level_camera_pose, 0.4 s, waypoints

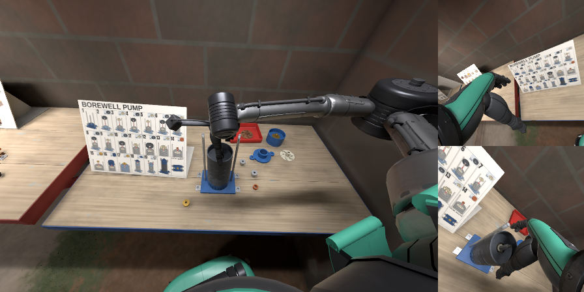R 16 347 326, 9 100 0, 1 0 100, 96, tips 15 -12 123, 24 106 124, 6 106 125, -10 41 65, -22 40 58. L -361 97 185, 0 100 0, 34 0 -94, 96, tips 15 12 123, 21 -106 124, 4 -106 125, -13 -107 122, -28 -104 102. Base. Head -20 40. Camera 1308, 3 72 69, 100 -4 0
R504587332509600500501500600096t500500500i500500500m500500500r500500500l500500500 L410524296500600500534500406096t500500500i500500500m500500500r500500500l500500500 B500500500 E500500

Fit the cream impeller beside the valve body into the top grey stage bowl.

R504581332509600500501500600078t500513501i500486501m500486500r500500501l501500501
